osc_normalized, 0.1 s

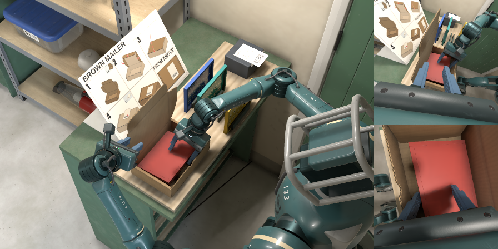R 513 -3 53, 21 38 -90, 97 0 23, 70. L 566 160 266, 11 -82 -57, -99 -14 1, 32. Base. Camera 4 696 1393, 34 -49 -81, -82 -57 0

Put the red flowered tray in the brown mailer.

[-0.006, -0.001, 0.063, 0.042, 0.076, 0.000, -0.20, 0.000, 0.000, 0.000, 0.000, 0.000, 0.000, 0.41, 0.000, 0.000, 0.000]
